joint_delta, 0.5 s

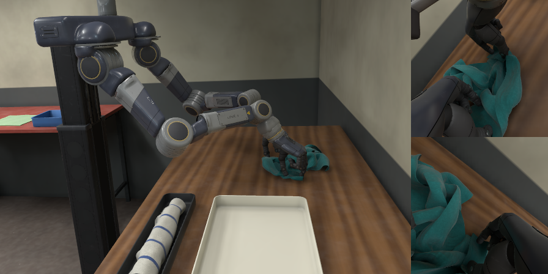R joints 9 49 -57 60 13 -66 49, 638 -64 867, -1 0 -100, 99 -10 -1, 19, tips 15 23 124, 15 71 126, 6 44 74, -10 40 66, -21 39 59. L joints 27 43 -65 76 33 -59 9, 580 72 870, 0 0 -100, -89 46 0, 22, tips 15 -21 124, 15 -72 125, 6 -44 74, -10 -41 66, -21 -39 60. Torso joints 635. Base. Camera 566 -1257 1351, -17 94 -28, 99 16 -6

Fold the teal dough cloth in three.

R499498500494498507501502t500499501i500501499m500500500l500500500 L498499500494500503499499t500500500i500500500m500500500r500500500l500500500 B500500500
